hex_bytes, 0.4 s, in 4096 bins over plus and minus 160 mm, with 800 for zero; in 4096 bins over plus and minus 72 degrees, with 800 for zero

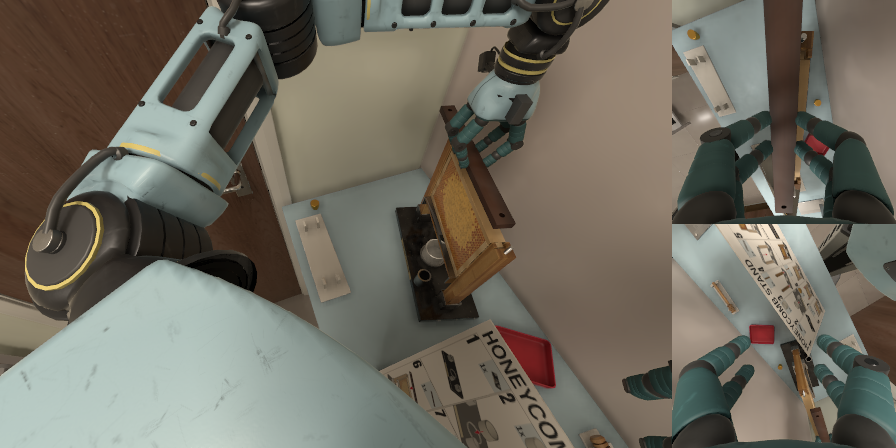R 264 229 -22, 0 100 0, -97 0 25, 68, tips 18 -42 131, 19 42 131, -19 42 131, -19 -43 131. L 234 317 352, 0 100 -1, 100 0 4, 21, tips 19 18 130, 19 -19 131, -19 -19 131, -19 19 130. Base. Camera 1519, 0 84 55, 100 0 0

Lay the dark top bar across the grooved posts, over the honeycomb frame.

8047F68028008008006238008008008008008008008008008008008007148A88648037EC804F22800800800800800800800800800800800800800800800
